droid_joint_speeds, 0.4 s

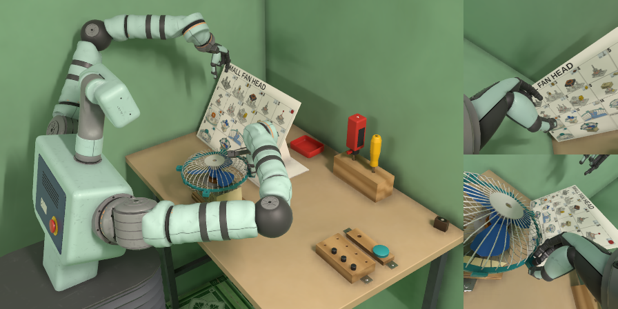R joints 95 64 -62 108 112 -67 25, 544 -73 128, 0 4 -100, 50 86 4, 19, tips 12 24 105, 20 55 105, 5 55 106. L joints 160 60 -130 84 -95 79 -141, 628 220 312, 0 0 -100, -94 -34 0, 28, tips 13 -11 104, 12 -68 105, 5 -37 62. Torso joints 129. Base. Camera -167 -1153 1006, 43 73 -54, 84 -54 -5

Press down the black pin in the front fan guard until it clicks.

[0.09, -0.02, 0.01, -0.05, 0.08, -0.08, 0.03, 0.76, 0.000, 0.000, 0.000, 0.000, 0.000, 0.000, 0.000, 0.000, 0.000, 0.00, 0.00, 0.00, 0.00, 0.00, 0.00, 0.00, 0.65, 0.000, 0.000, 0.000, 0.000, 0.000, 0.000, 0.000, 0.000, 0.000, 0.000, 0.000, 0.000, 0.000]
